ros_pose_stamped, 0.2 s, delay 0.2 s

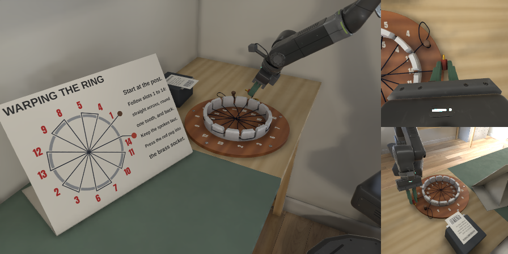R 614 136 46, 44 9 -89, 45 -88 14, 15. Camera -129 921 598, 68 -47 -56, -56 -83 1
pose: {position: {x: 0.6144, y: 0.1362, z: 0.0465}, orientation: {x: 0.942, y: 0.244, z: 0.232, w: 0.012}}
gripper: {position: 0.0148}

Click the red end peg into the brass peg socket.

pose: {position: {x: 0.6228, y: 0.1212, z: 0.0475}, orientation: {x: 0.941, y: 0.241, z: 0.236, w: 0.028}}
gripper: {position: 0.0000}
